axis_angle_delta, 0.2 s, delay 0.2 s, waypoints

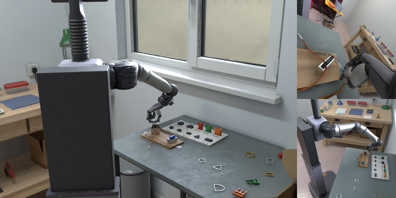R 468 -292 54, -15 2 -99, 8 100 0, 0, tips 15 32 91, 16 43 92, 5 38 53, -8 37 47. Base. Camera -1234 -214 742, 95 -3 -31, -4 -100 -2

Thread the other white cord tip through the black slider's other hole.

thumb: 0.2 1.3 -0.8; index: 0.3 -1.3 -0.9; middle: 0.0 0.0 0.0; ring: 0.0 0.0 0.0
base: 0.0 0.0 0.0
